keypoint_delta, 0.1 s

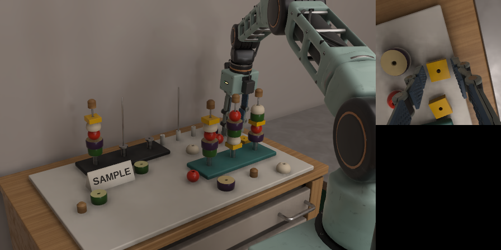R 140 482 1180, -6 99 9, 83 0 56, 45. Base. Camera 517, 0 37 93, 100 0 0

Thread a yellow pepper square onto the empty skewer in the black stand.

R500501500516500510484500489 B500500500
